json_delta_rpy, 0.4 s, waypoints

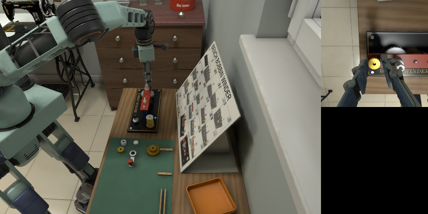R 283 472 877, 0 0 -100, 62 -78 0, 29. Base. Camera 766 -279 1512, -37 65 -67, 89 46 -4

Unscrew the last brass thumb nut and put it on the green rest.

{"arm": {"position": {"x": -1.0, "y": 0.2, "z": 0.1}, "rotation": {"roll": 0.0, "pitch": 0.0, "yaw": -50.3}}, "base": {"forward": -0.2, "left": 0.0, "turn_left": 0.0}}
